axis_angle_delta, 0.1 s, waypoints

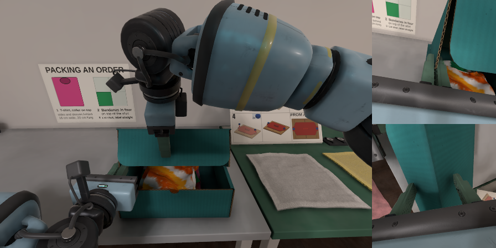R 585 44 207, 35 1 -94, 93 3 35, 71. L 595 156 131, 100 -2 -2, -2 -100 -5, 3. Base. Head 0 24. Camera 251 0 391, 91 0 -41, 0 -100 0

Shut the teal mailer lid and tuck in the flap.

right position: 0.0 0.1 -0.1; rotation: -0.09 -0.99 0.09 0.3; gripper: 7.0
left position: 0.0 -0.1 0.0; rotation: -0.59 -0.55 -0.59 0.6; gripper: 0.4
base: 0.1 0.0 0.0
head: 0.0 0.2
